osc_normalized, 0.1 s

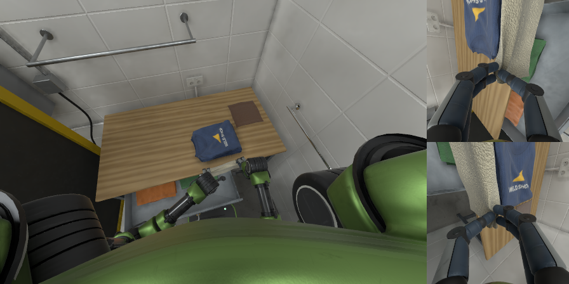R 359 -201 1004, 66 12 -74, 73 13 67, 0, tips 0 -13 143, 12 1 147, -12 3 146. L 321 -6 1002, 69 2 -72, -71 -14 -69, 0, tips 0 9 145, 12 -7 148, -12 -9 146. Base. Head -8 62. Camera 91 -7 1806, 47 -7 -88, -14 -99 0

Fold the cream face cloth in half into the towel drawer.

[0.005, -0.003, -0.002, 0.002, 0.003, 0.000, 1.00, 0.000, 0.000, 0.000, 0.000, 0.000, 0.000, 0.000, 0.000, 0.000, 0.005, -0.003, -0.002, 0.002, 0.003, 0.000, 1.00, 0.000, 0.000, 0.000, 0.000, 0.000, 0.000, 0.000, 0.000, 0.000, 0.000, 0.000, 0.000, 0.000, 0.000]
